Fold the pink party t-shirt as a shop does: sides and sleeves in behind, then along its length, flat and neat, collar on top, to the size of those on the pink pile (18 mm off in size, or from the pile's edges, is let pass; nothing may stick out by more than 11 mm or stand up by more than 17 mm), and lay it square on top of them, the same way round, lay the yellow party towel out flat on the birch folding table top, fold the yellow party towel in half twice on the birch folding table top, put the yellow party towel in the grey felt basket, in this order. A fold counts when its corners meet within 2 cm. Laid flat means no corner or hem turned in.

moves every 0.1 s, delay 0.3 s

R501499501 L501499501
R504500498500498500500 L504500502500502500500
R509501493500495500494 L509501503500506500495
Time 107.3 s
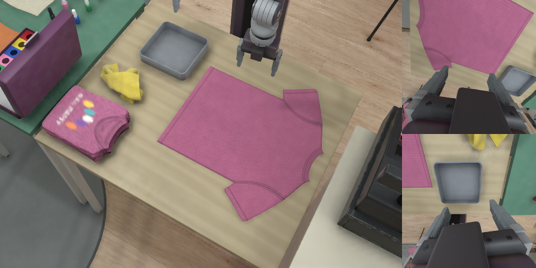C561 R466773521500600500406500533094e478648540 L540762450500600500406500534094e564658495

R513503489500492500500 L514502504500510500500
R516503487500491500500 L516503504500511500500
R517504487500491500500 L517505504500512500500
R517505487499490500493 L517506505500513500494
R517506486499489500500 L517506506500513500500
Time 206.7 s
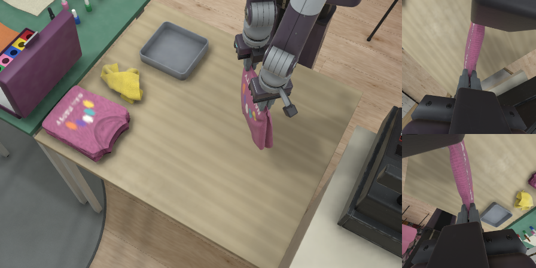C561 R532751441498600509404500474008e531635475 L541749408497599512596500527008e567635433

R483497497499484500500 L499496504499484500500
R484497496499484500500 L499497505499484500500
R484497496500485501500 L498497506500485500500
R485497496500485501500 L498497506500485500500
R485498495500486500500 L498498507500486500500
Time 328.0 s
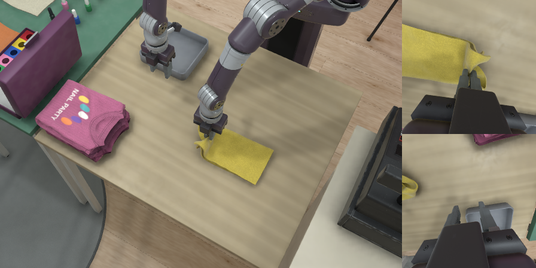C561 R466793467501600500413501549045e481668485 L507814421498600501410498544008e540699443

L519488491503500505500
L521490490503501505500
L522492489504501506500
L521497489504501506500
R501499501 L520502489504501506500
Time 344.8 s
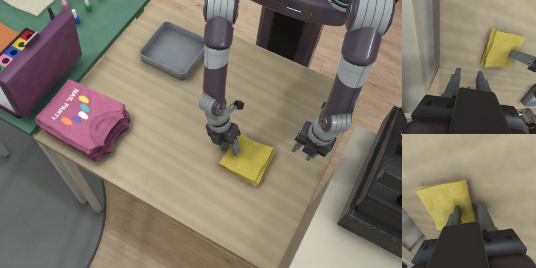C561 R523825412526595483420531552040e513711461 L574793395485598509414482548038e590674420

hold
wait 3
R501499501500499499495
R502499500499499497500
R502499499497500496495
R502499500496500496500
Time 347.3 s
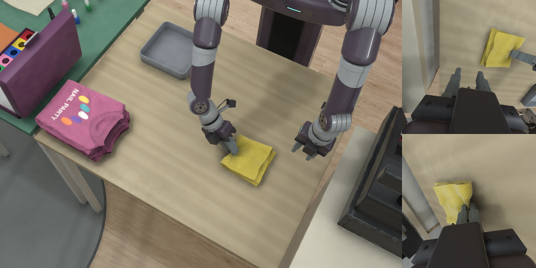C561 R526824410548582469431557544008e507719467 L574793395485598509414482548038e590674420

R498473508502499499500
R497471509502499500500
R496471511502499500500
R495469514502499501500
R495468517502499502500
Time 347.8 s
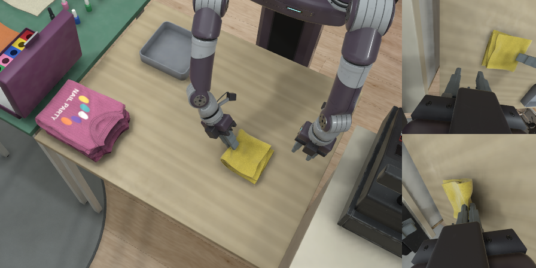C561 R525815412548582470431557545008e506709467 L574793395485598509414482548038e590674420

R494467521502499502500
R492467526502499502500
R490471529502499503500
R490476531502499503500
R490481533
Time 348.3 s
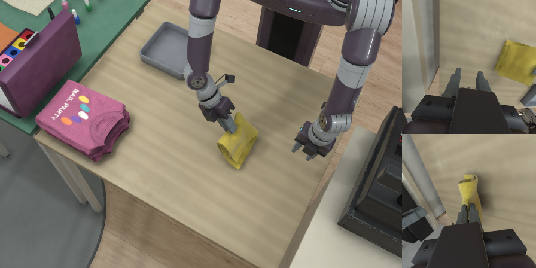C561 R523799419546584473429553546008e505691471 L574793395485598509414482548038e590674420

R490484534501499501500
R489487538501499502500
R489489541
R488490544501499501500
R487490545502499501500
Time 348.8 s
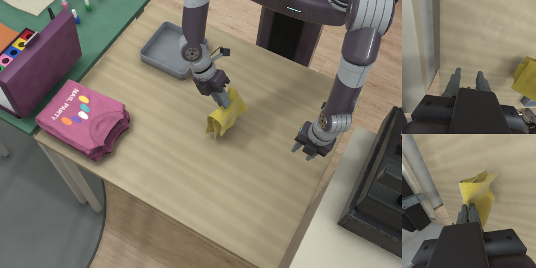C561 R517787434543587474427550546008e503675480 L574793395485598509414482548038e590674420

R487492545502499502500
R486494546
R486496545501499502500
R486497543
R485499541502499502500
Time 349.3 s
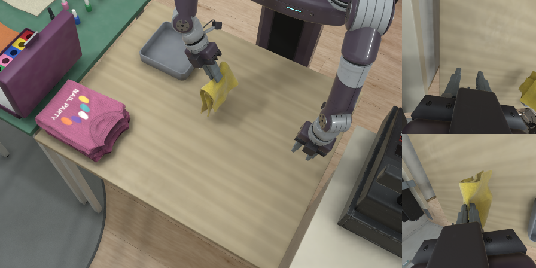C561 R511782456541588476425548546008e499666493 L574793395485598509414482548038e590674420

R484500539
R484500538501499501500
R484500537
R483500535
R484501533
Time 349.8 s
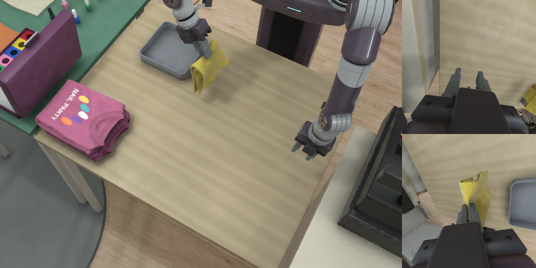C561 R503781477540589477424546545008e494662506 L574793395485598509414482548038e590674420

R484501531501499501500
R484501530
R485501529
R485502527
R486502525
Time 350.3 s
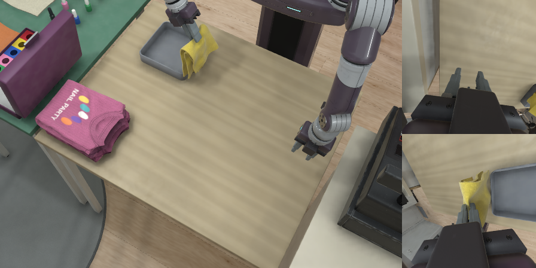C561 R495781494540588476424547545008e487662516 L574793395485598509414482548038e590674420

R488502521501499501500
R492501513
R497500506
hold
hold
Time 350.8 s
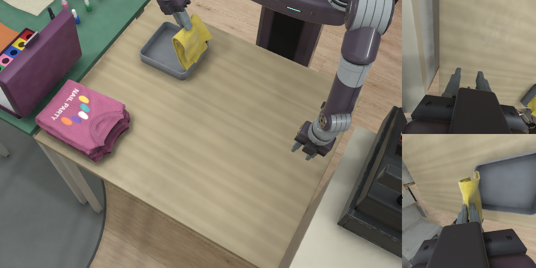C561 R487782506540588476423547544008e481663524 L574793395485598509414482548038e590674420

hold
hold
hold
R501499500
hold
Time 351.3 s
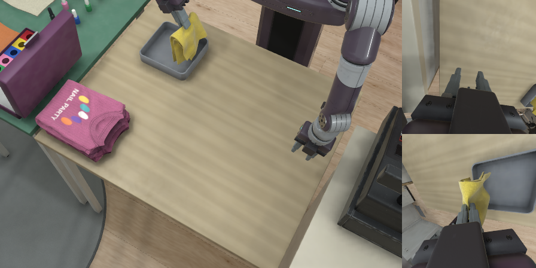C561 R486782507540589477423546544008e480663525 L574793395485598509414482548038e590674420

hold
hold
hold
hold
hold
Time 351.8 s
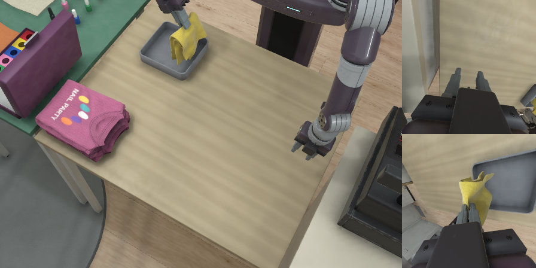C561 R487782507540589477423546544008e480663525 L574793395485598509414482548038e590674420

hold
hold
hold
hold
hold
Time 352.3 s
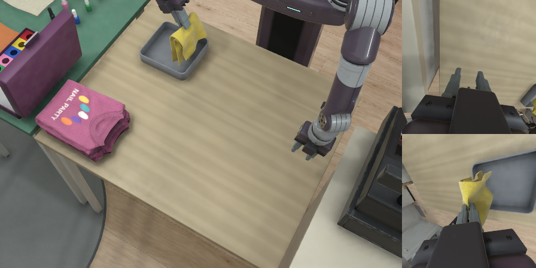C561 R487782507540589477423546544008e480663525 L574793395485598509414482548038e590674420

hold
hold
hold
hold
hold
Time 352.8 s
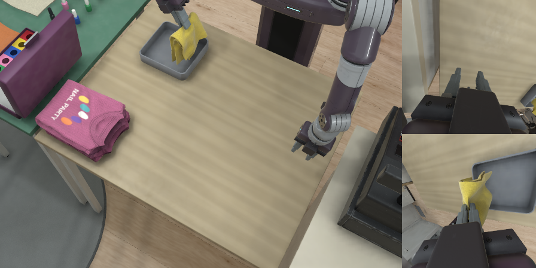C561 R487782507540589477423546544008e480663525 L574793395485598509414482548038e590674420

hold
hold
hold
hold
hold
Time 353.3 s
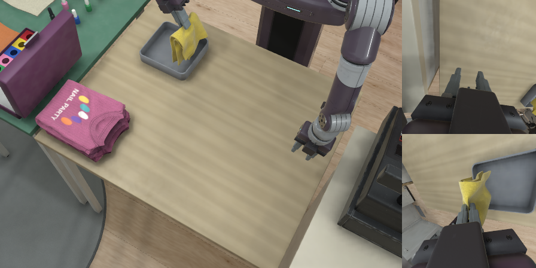C561 R487782507540589477423546544008e480663525 L574793395485598509414482548038e590674420

hold
hold
hold
hold
hold
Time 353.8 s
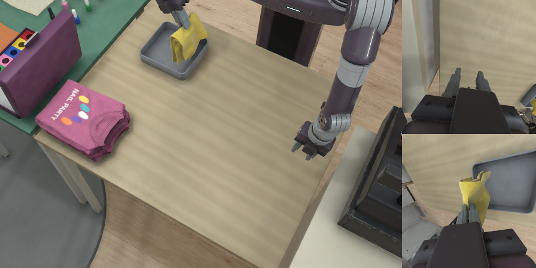C561 R487782507540589477423546544008e480663525 L574793395485598509414482548038e590674420

hold
hold
hold
hold
hold
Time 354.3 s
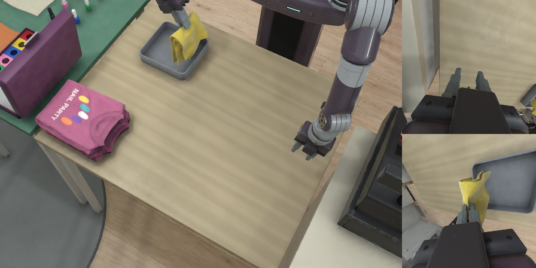C561 R487782507540589477423546544008e480663525 L574793395485598509414482548038e590674420

hold
hold
hold
hold
hold
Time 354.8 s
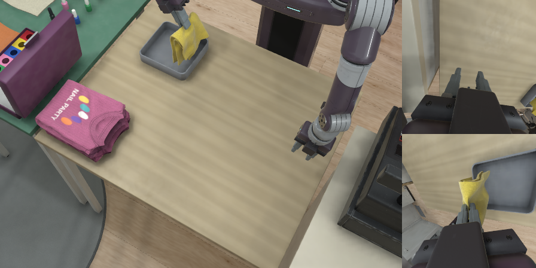C561 R487782507540589477423546544008e480663525 L574793395485598509414482548038e590674420

hold
hold
hold
hold
hold
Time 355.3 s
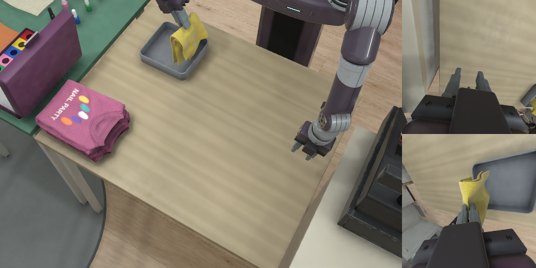C561 R487782507540589477423546544008e480663525 L574793395485598509414482548038e590674420

hold
hold
hold
R506499498
R512498496500500499500
R515497494
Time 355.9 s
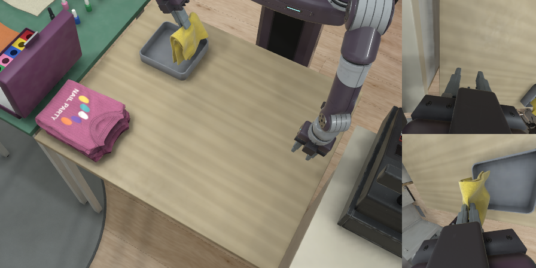C561 R487782507540589477423546544008e480663525 L574793395485598509414482548038e590674420

R515497493499500499500
R515498493499500498500
R515499493499500498500
R516499493499500498500
R517500492498500498500e503502495
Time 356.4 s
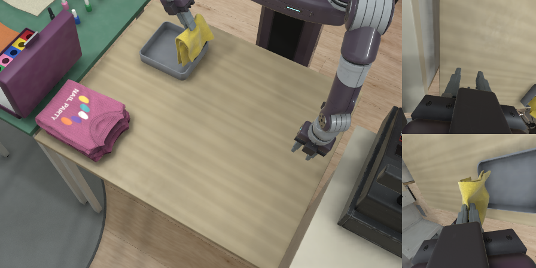C561 R492781505541588477423547544008e483662523 L574793395485598509414482548038e590674420

R518503491498501497500e499505493
R519507491498501496500e496510490
R516511491497501495500e492515490
R510513494497501495500e489519493 Le500500500
R501516500497501496500
